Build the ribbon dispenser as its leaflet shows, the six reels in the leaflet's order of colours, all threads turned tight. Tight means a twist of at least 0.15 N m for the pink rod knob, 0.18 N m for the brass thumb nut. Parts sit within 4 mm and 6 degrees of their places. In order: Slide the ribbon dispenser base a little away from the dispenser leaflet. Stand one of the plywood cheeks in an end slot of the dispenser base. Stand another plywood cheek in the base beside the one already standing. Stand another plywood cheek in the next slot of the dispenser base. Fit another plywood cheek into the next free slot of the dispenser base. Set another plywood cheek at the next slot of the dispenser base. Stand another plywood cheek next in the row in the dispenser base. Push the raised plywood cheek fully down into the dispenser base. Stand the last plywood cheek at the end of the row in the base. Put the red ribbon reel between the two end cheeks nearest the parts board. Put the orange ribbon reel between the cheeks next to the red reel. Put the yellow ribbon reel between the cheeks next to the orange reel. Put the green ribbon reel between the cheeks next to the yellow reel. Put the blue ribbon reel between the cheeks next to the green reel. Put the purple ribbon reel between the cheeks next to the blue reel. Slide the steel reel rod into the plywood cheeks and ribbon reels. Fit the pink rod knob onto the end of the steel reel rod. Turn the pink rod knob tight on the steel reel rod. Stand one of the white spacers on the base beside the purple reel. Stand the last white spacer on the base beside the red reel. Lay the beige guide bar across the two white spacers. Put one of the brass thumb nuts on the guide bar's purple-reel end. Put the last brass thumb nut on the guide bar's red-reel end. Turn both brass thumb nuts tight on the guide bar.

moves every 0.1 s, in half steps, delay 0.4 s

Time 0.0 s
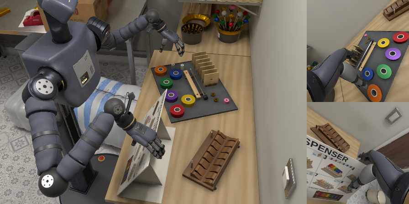C544 R491729427500600500594500467096t515488623i521606624m504606625r487607622l472604602e416711380 L520738597500600500406500533096t515512623i521394624m504394625r487393622l472396602e433733620

hold
R500492500
R500480500
R500458496
R498436490
R497422482e515448485
R495418476e505430478
R495430476e495432478
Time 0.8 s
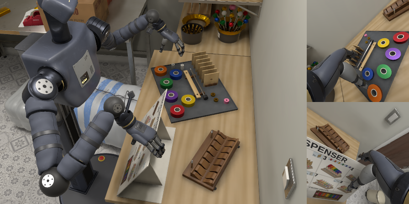C544 R491726427500600500594500467096t515488623i521606624m504606625r487607622l472604602e417711380 L520738597500600500406500533096t515512623i521394624m504394625r487393622l472396602e433733620

R495452482e492454486
R496476488
R500492496
hold
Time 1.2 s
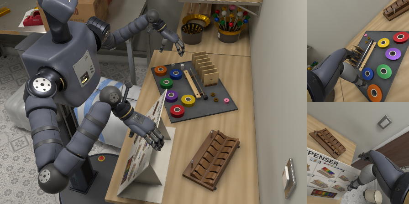C544 R490710422500600500594500467096t515488623i521606624m504606625r487607622l472604602e420701377 L520738597500600500406500533096t515512623i521394624m504394625r487393622l472396602e433733620

hold
R500500500
R500494500 L498494500
R500480500e500480500 L500480500e500482500
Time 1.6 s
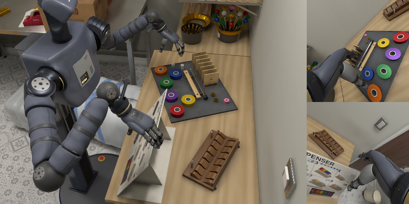C544 R490705421500600500594500467096t515488623i521606624m504606625r487607622l472604602e419695375 L520738597500600500406500533096t515512623i521394624m504394625r487393622l472396602e433733620

R500464500e498462500 L500462500e500462500
R498454500e498452500 L500454500e500452500
R498458500e498456500 L498458500e498456500
R498466500e498464500 L500466500e498466500
R500484500 Le500482498
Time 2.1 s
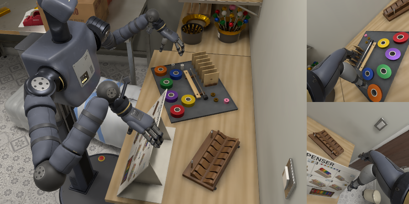C544 R490703421500600500594500467096t515488623i521606624m504606625r487607622l472604602e419693375 L520737597500600500406500533096t515512623i521394624m504394625r487393622l472396602e433732620

hold
L500500500
hold
hold
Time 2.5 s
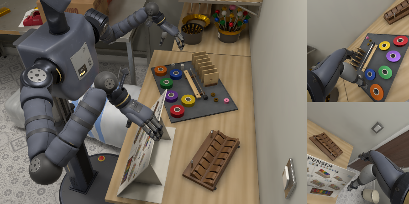C544 R490694421500600500594500467096t515488623i521606624m504606625r487607622l472604602e419684375 L520728597500600500406500533096t515512623i521394624m504394625r487393622l472396602e433722620

hold
B500500508
B500500523
R502500502 L500500502 B500500541
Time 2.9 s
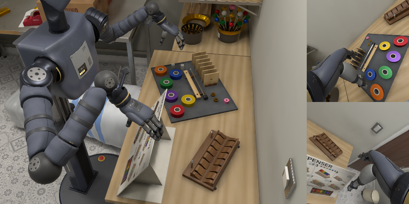C544 R490694421500600500594500467096t515488623i521606624m504606625r487607622l472604602e419683375 L520727597500600500406500533096t515512623i521394624m504394625r487393622l472396602e433722620

B500500555
L497502506 B500500565
R501498504 B500500569
B500500567
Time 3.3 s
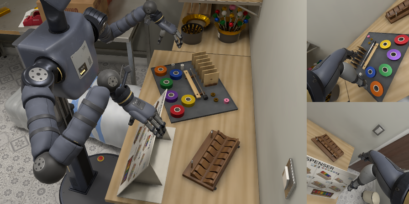C544 R493694424500600500596500471096t515488623i521606624m504606625r487607622l472604602e422683376 L516727601500600500404500529096t515512623i521394624m504394625r487393622l472396602e430722621

B500500559
R499500498 L501498498 B500500548
B500500533
R500500496 B500500516
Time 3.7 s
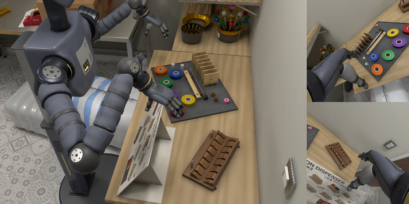C544 R509694445500600500599500490096t515488623i521606624m504606625r487607622l472604602e447683383 L497727623500600500401500511096t515512623i521394624m504394625r487393622l472396602e410722625

R498500495 L503498497 B506500503
B519500498
B535500498
R515506500 B548500499
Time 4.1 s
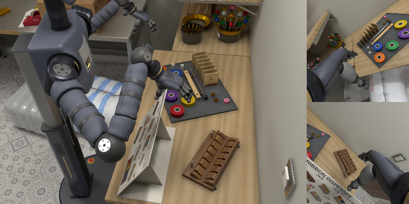C544 R516694460500600500600500502096t515488623i521606624m504606625r487607622l472604602e465683392 L482727635500600500400500498096t515512623i521394624m504394625r487393622l472396602e393722626

B555500500
B557500500
L498500499 B554500500
B546500499
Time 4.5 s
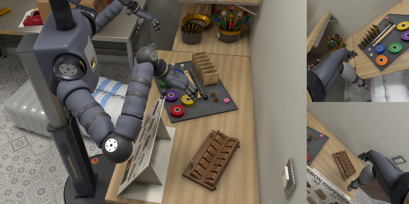C544 R524693459501600500600499502096t515488623i521606624m504606625r487607622l472604602e473683392 L491726635501600500400501498096t515512623i521394624m504394625r487393622l472396602e400722626

B533500500
B518500500
B505500496
B499500484
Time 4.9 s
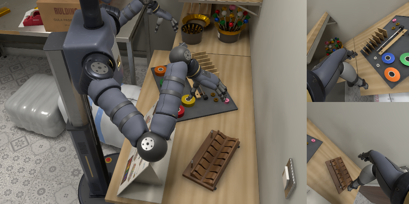C544 R550694460500600500600500502096t515488623i521606624m504606625r487607622l472604602e496683392 L517727635500600500400500498096t515512623i521394624m504394625r487393622l472396602e424722627

B499500468
R497500497 L500498496 B500500452
R507504494 B500500441
B500500433
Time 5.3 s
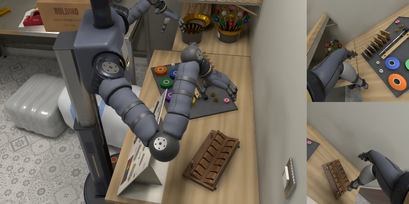C544 R557694459500600500600500501096t515488623i521606624m504606625r487607622l472604602e505683392 L524727635500600500400500499096t515512623i521394624m504394625r487393622l472396602e433722627

R499500498 L502500499 B500500429
B500500428
B500500432
B500500439
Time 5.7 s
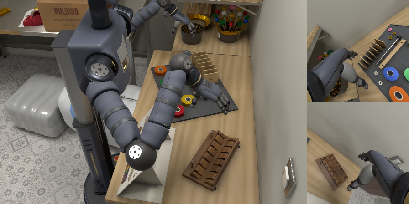C544 R547694442500600500599500487096t515488623i521606624m504606625r487607622l472604602e489683384 L541727621500600500401500513096t515512623i521394624m504394625r487393622l472396602e448722626

L502500500 B500500450
L500500502 B500500463
B500500478
R500498504
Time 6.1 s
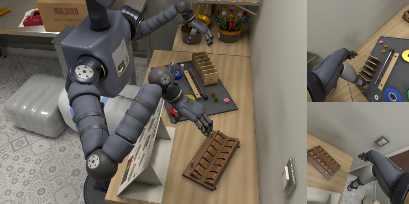C544 R529694421500600500594500467096t515488623i521606624m504606625r487607622l472604602e461683376 L561727597500600500406500534096t515512623i521394624m504394625r487393622l472396602e472722622

L498500504
hold
hold
hold
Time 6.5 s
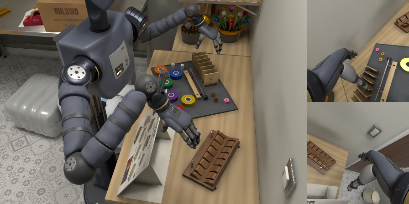C544 R520694412500600500591500457096t515488623i521606624m504606625r487607622l472604602e445683375 L568727584500600500410500543096t515512623i521394624m504394625r487393622l472396602e484722617

hold
hold
hold
hold
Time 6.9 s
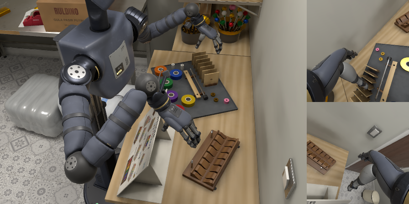C544 R521694413500600500591500458096t515488623i521606624m504606625r487607622l472604602e445683375 L568727585500600500409500542096t515512623i521394624m504394625r487393622l472396602e484722617

E513513
E537535
E559556
E564561
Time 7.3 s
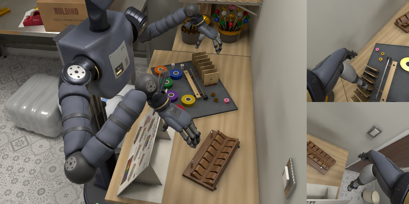C544 R520694413500600500591500458096t515488623i521606624m504606625r487607622l472604602e445683375 L568727585500600500409500542096t515512623i521394624m504394625r487393622l472396602e484722617

E548546
hold
hold
hold
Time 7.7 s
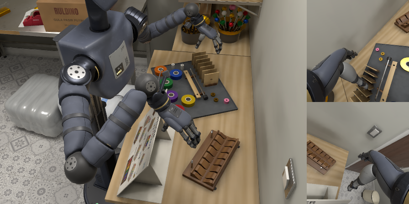C544 R520694413500600500591500458096t515488623i521606624m504606625r487607622l472604602e445683375 L568727585500600500409500542096t515512623i521394624m504394625r487393622l472396602e484722617

hold
hold
hold
hold
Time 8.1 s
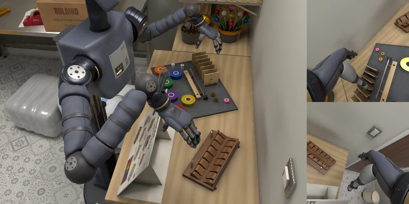C544 R520694413500600500591500458096t515488623i521606624m504606625r487607622l472604602e445683375 L568727585500600500409500542096t515512623i521394624m504394625r487393622l472396602e484722617

Lr500501500
Li501500500m501500500r500518501l500505503
Li502500500r501547490l503533506
Lm502500500r502563461l507560489
Li502500500r502545449l507558460
Lr502519456l502531454
Ll501506468
Ll501499491
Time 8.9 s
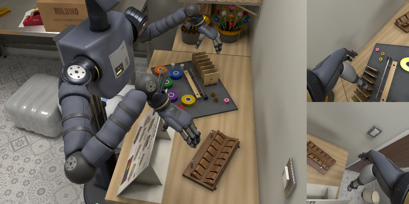C544 R520694413500600500591500458096t515488623i521606624m504606625r487607622l472604602e445683375 L568727585500600500409500542096t515512623i522395624m505394625r488414622l472405607e484722617

Lr500500498l501500496
Re489478493
Re482458490
Re476446488
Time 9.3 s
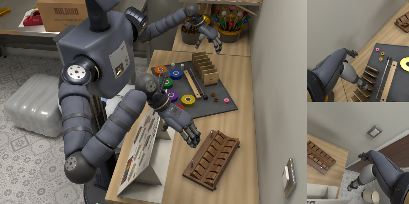C544 R520694413500600500591500458096t515488623i521606624m504606625r487607622l472604602e445683375 L568727585500600500409500542096t515512623i524395624m506394625r490460568l478461564e484722617

Re477448491
Re479448493
Re481450494
Re482454498 Le502502498
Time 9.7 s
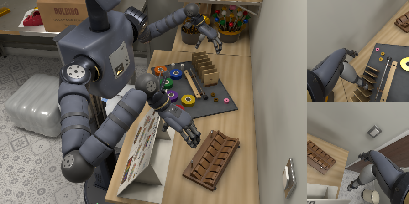C544 R521694413500600500591500458096t515488623i521606624m504606625r487607622l472604602e443679373 L568727585500600500409500542096t515512623i524395624m506394625r490460566l479461560e484722617

Re482456498
Re485456501
Re489456504
Re487458503
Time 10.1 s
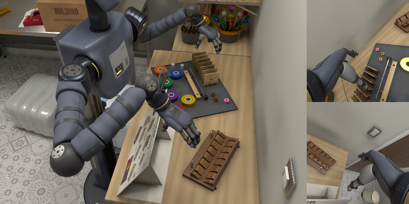C544 R520694413500600500591500458096t515488623i521606624m504606625r487607622l472604602e439668372 L568727585500600500409500542096t515512623i524395624m506394625r490460566l479461560e484722617

Re488456506
Re488458506
Re490464506
hold
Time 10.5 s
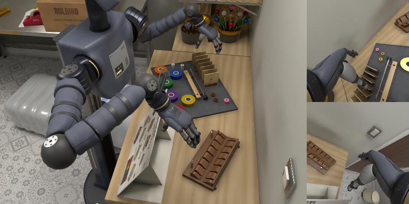C544 R520694413500600500591500458096t515488623i521606624m504606625r487607622l472604602e436659372 L568727585500600500409500542096t515512623i524395624m506394625r490460566l479461560e484722617

hold
hold
R508512508 L500506498500508498500t500497501i500506501m500503500
R519528517500502500500 L500516498503516497500t500489501i500515501m500512500
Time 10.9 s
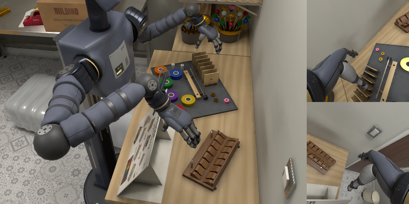C544 R520694413500600500591500458096t515488623i521606624m504606625r487607622l472604602e433650373 L568727585500600500409500542096t515512623i524395624m506394625r490460566l479461560e484722617

R536554533500504500500 L503532497505530497500t500488501i500514501m500512500
R552574544500504500500 L505542495505542495500t500488500i500511500m500512500
R561588555500506500500e602510519 L508548494506548493500t500489500i500511500m500512500
R565592558500506500500 L506550493506550491500t500487500i500511500m500512500
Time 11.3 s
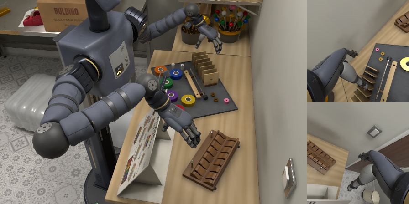C544 R521694413500600500591500458096t515488623i521606624m504606625r487607622l472604602e434649373 L568727585501600500410501544096t515512623i524396625m506394625r490460566l479461560e484722617

R565594558500506500500 L504550493506552491500t500486500i500511500m500512500
R563594557500506498500 L503550495506552491500t500488500i500512500m500512500
R563594557500506498500e598548549 L503550495506552491500t500490500i500512500m500512500
R563594557500506498500e592548556 L506554493506548493500t500491500i500513500m500512500
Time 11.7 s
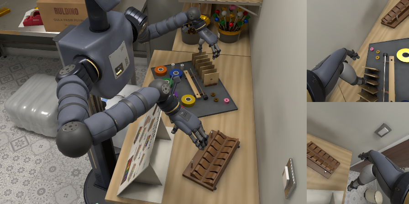C544 R531709422500600500589500455096t515488623i521606624m504606625r487607622l472604602e451651376 L569735584505600503426501567071t515497624i524413626m506410625r490460566l479461560e482722617

R563594555500506500500 L505560495505538495500t500491500i500506500m500512500
R563594555500506500500 L502566498503526495500t500490500i500506500m500505500
R561594555500506498500 L498558498501514496500t500492500m500505500
R558592552498506498500e558564572 L498540500500506498500t500498499i500505499m500502499r500500499
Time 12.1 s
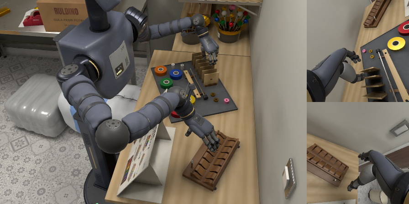C544 R544729434500600500587500451096t515488623i521606624m504606625r487607622l472604602e474660385 L570746583513599505457501590040t515482624i524428626m506425625r490460566l479461560e483721618

R543586538e543552563 L500518500t500498500i500501500m500503500r500501500
R527576525 Lt500497499i500502499m500502499r500500499
R512560509500502498500 L498500500t501492498i499504499m500503499r500500498l500499498
R504544501 Lt500499500i500501500m500501500r500499500l500499500
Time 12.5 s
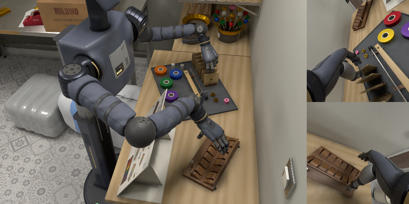C544 R558749446499600500585501447096t515488623i521606624m504606625r487607622l472604602e490673399 L571759582517599504476500597020t515471625i524437626m506435625r490460566l479461560e484722616

R501522496 Lt500497499i499502499m500502499r500500499l500500499
R500506500 Lt499503502i500497501m500499501r500500501l500500501
R500500500 Lt499502501
Lr500500501
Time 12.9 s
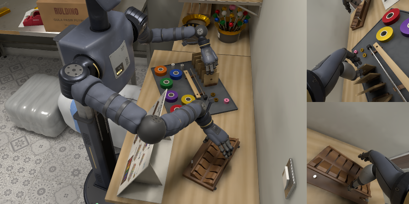C544 R565766453500600500584500446096t515488623i521606624m504606625r487607622l472604602e497684409 L571762582517598504477500597013t515467624i524440625m506439625r490460565l479461559e484723616

hold
hold
Rt500499500i500502500
Rt500493497i500508496m500505498r500502499
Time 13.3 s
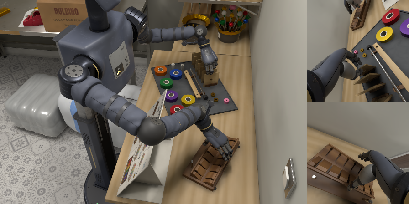C544 R565769453500600500584500445096t515488623i521606624m504606625r487607622l472604602e497686410 L571762582517598504477500597013t515468624i523439625m506439625r490460565l478461559e484723616

Rt500485492i500512493m500513492r500509495l500505497
Rt501480488i500520487m500516489r500517490l499509494
Rt499483487i500520485m500515488r500518487l498516486
Rt499490490i500513489m500511491l498516484
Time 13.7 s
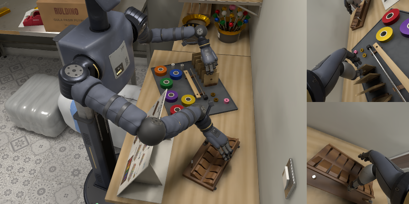C544 R565769452500600500584500445096t515488623i521606624m504606625r487607622l472604602e496686410 L571762582517598504477500597015t515468624i523439626m506438625r490460566l478461559e484723616

Rt500495494i500506493m500509493r500507493
Ri500502497m500505496r500505495
hold
R500508500t500506506i500489509m500491508r500491508l501495506
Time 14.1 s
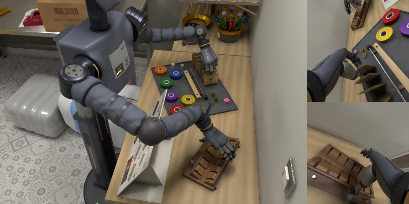C544 R565769452500600500584500445096t515467610i521626611m504624613r487624611l471615594e496686410 L571762582517598504477500597015t515468624i523439626m506438625r490460566l478461559e484723616

R498522500t500512510m500488510r500489510
R498536500t500512509i500488509m500488509r500489509l501494505
R498542500t500510506m500494504r500494504l500496503
R498540500t500504503i500499500m500500499r500496502e501518513
